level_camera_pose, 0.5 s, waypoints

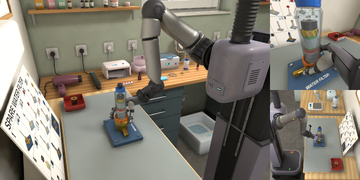R -62 460 655, -32 66 -67, -90 0 44, 71, tips 13 -3 105, 20 81 105, 5 81 105, -8 34 55. Base. Camera 533, 0 45 89, 100 1 0
R485615414468566433410500544071t500500500i500500500m500500500r500500500 B500500500

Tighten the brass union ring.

R484615414535567434412499452071t500501500
